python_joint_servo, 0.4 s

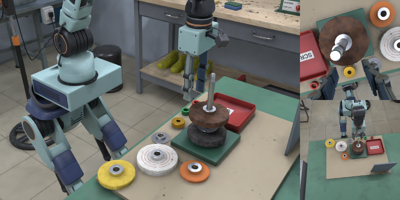R joints 4 19 5 89 -1 72 2, 526 4 177, 1 1 -100, -1 -100 -1, 50. Torso joints 289. Base. Camera 922 -691 630, -53 67 -53, 78 62 0
arm.servo_j([0.064, 0.338, 0.088, 1.546, -0.024, 1.254, 0.039])
arm.gripper.move(0.050)
torso.move(0.289)
base.move(0.000, 0.000, 0.000)

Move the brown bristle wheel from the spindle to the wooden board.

arm.servo_j([0.058, 0.401, 0.087, 1.475, -0.029, 1.262, 0.042])
